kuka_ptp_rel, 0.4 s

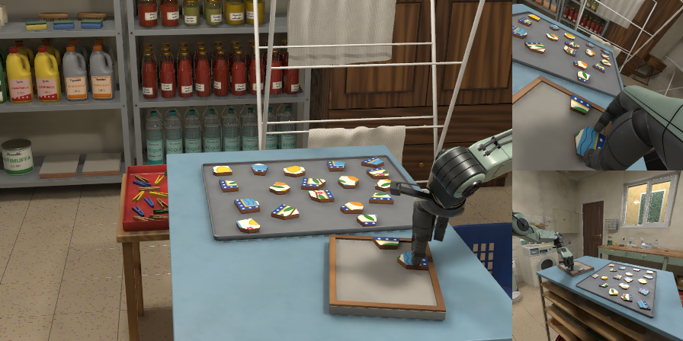R joints -26 35 48 -32 -103 133, 629 137 48, 12 -3 -99, -27 -96 -1, 19, tips 19 30 149, 20 84 150, 8 52 87, -14 49 80. Torso joints 798. Base. Camera 1057 1369 758, -8 -92 -39, -100 8 1

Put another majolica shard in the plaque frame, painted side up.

PTP_REL {A1 0.35, A2 -1.14, A3 4.89, A4 -0.62, A5 -2.99, A6 -2.34}
GRIP(21.5)
SET_thumb({thumb_x 0.5, thumb_y -2.8, thumb_z 0.0})
SET_index({index_x 0.2, index_y 2.3, index_z -0.4})
SET_middle({middle_x 0.3, middle_y 0.3, middle_z 2.5})
